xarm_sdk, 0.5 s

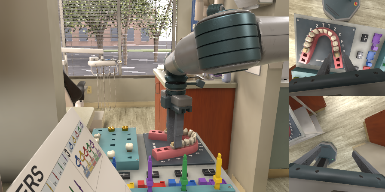R 477 -213 228, 0 0 -100, 0 -100 0, 128. L 488 324 28, 0 0 -100, -74 68 0, 40. Base. Camera 246 1055 374, 42 -87 -24, -90 -44 0
right.set_servo_cartesian([476.5, -212.6, 227.9, 180.0, 0.1, 0.0])
right.set_gripper_position(850)
left.set_servo_cartesian([487.9, 324.3, 28.2, -179.8, -0.1, -132.5])
left.set_gripper_position(262)
base.move(0.0, 0.0, 0.0)

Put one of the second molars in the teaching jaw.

right.set_servo_cartesian([476.4, -212.6, 228.0, 180.0, 0.1, 0.0])
left.set_servo_cartesian([517.7, 343.6, 54.2, -179.8, -0.2, -114.2])
